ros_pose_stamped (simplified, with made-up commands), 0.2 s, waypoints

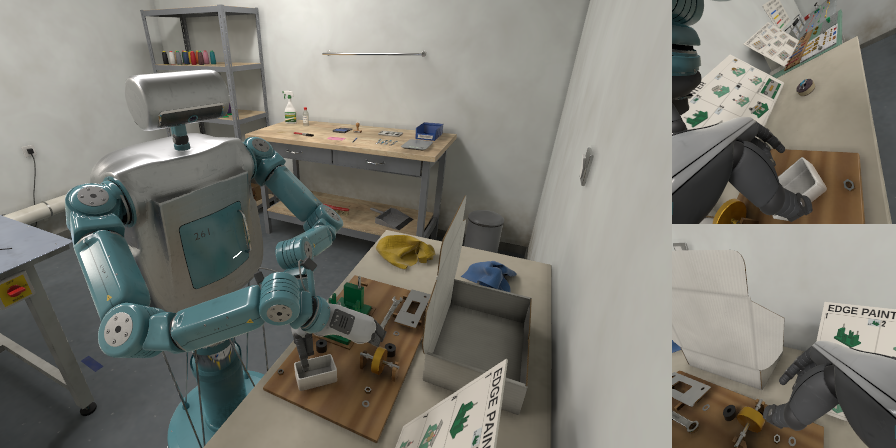R 622 -36 182, -8 61 -79, 99 13 0, 22, tips 15 21 125, 15 72 125, 6 44 74. L 485 -85 93, 0 -3 -100, -79 61 -2, 48, tips 15 -4 124, 15 -89 125, 6 -44 74. Base. Camera 907 -539 721, -52 73 -45, 82 57 -2
right_pose: {position: {x: 0.6218, y: -0.0364, z: 0.1823}, orientation: {x: -0.624, y: -0.711, z: -0.215, w: 0.243}}
right_gripper: {position: 0.0217}
right_thumb: {thumb_x: 0.0151, thumb_y: 0.0212, thumb_z: 0.1247}
right_index: {index_x: 0.0152, index_y: 0.0722, index_z: 0.1253}
right_middle: {middle_x: 0.0062, middle_y: 0.0435, middle_z: 0.0740}
left_pose: {position: {x: 0.4852, y: -0.0853, z: 0.0934}, orientation: {x: 0.439, y: -0.899, z: 0.015, w: 0.009}}
left_gripper: {position: 0.0476}
left_thumb: {thumb_x: 0.0153, thumb_y: -0.0038, thumb_z: 0.1240}
left_index: {index_x: 0.0151, index_y: -0.0893, index_z: 0.1255}
left_middle: {middle_x: 0.0063, middle_y: -0.0436, middle_z: 0.0742}
base: {forward: 0.0000, left: 0.0000, turn_left: 0.000}

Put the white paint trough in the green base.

right_pose: {position: {x: 0.6217, y: -0.0361, z: 0.1823}, orientation: {x: -0.624, y: -0.711, z: -0.215, w: 0.243}}
right_gripper: {position: 0.0212}
right_thumb: {thumb_x: 0.0153, thumb_y: 0.0213, thumb_z: 0.1248}
right_index: {index_x: 0.0148, index_y: 0.0719, index_z: 0.1255}
right_middle: {middle_x: 0.0062, middle_y: 0.0435, middle_z: 0.0741}
left_pose: {position: {x: 0.4862, y: -0.0931, z: 0.0854}, orientation: {x: 0.435, y: -0.901, z: 0.004, w: 0.002}}
left_gripper: {position: 0.0474}
left_index: {index_x: 0.0151, index_y: -0.0895, index_z: 0.1255}
left_middle: {middle_x: 0.0061, middle_y: -0.0436, middle_z: 0.0747}
base: {forward: -0.0001, left: 0.0001, turn_left: 0.000}
